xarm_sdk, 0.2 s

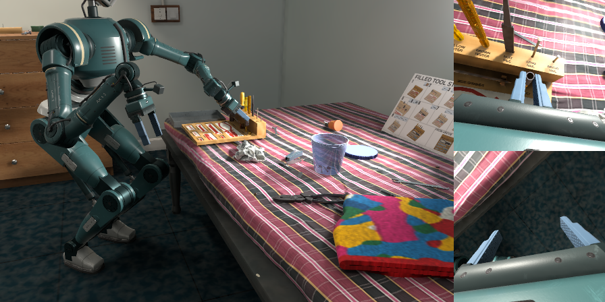R 454 -316 178, 34 0 -94, 22 -97 8, 110. L 554 304 91, 56 47 -68, 64 -76 1, 15. Base. Camera 1107 -1369 575, -34 88 -34, 93 36 0
right.set_servo_cartesian([453.6, -315.7, 178.1, 175.2, -19.5, 14.1])
right.set_gripper_position(850)
left.set_servo_cartesian([553.5, 303.8, 91.0, 179.3, -46.9, 40.6])
left.set_gripper_position(112)
base.move(0.0, 0.0, 0.0)

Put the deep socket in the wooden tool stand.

left.set_servo_cartesian([553.5, 303.8, 86.0, 179.4, -47.0, 40.5])
left.set_gripper_position(4)
base.move(0.2, -0.2, 0.0)
